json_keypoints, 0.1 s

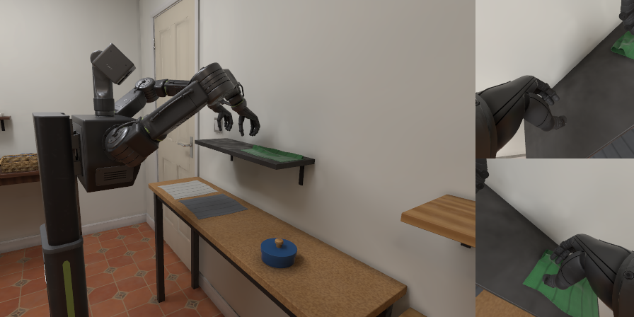R 574 -143 384, 0 0 -100, 100 -9 0, 30, tips 13 18 104, 18 61 105, 3 61 105, -11 61 102, -23 62 91. L 589 45 385, 0 0 -100, -100 8 0, 30, tips 13 -18 104, 18 -61 106, 3 -61 105, -10 -61 102, -24 -63 92. Base. Camera -165 -1050 519, 59 78 -20, 80 -60 3
{"right": {"points": [574.2, -143.6, 504.5, 549.4, -141.1, 384.5, 599.1, -145.4, 384.5], "thumb": [12.6, 18.1, 104.3], "index": [17.6, 60.6, 105.0], "middle": [3.3, 60.7, 105.1], "ring": [-10.5, 60.9, 101.8], "little": [-23.5, 62.3, 91.4]}, "left": {"points": [589.1, 45.2, 505.1, 564.2, 47.6, 385.1, 614.4, 43.4, 385.2], "thumb": [12.6, -17.9, 104.1], "index": [17.7, -60.8, 105.6], "middle": [3.0, -61.0, 104.7], "ring": [-10.3, -60.9, 101.9], "little": [-23.5, -62.6, 91.6]}, "base": [0.0, 0.0, 0.000]}

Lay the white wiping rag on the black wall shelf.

{"right": {"points": [574.6, -143.2, 504.3, 549.9, -140.7, 384.3, 599.4, -144.9, 384.3], "thumb": [12.5, 18.2, 104.3], "index": [17.7, 60.4, 105.0], "little": [-23.4, 62.4, 91.4]}, "left": {"points": [589.5, 45.8, 504.8, 564.6, 48.1, 384.8, 614.8, 43.9, 384.9], "thumb": [12.6, -18.0, 104.2], "index": [17.4, -61.3, 105.6], "ring": [-10.2, -60.8, 101.7], "little": [-23.5, -62.6, 91.5]}, "base": [0.6, 57.3, -0.010]}
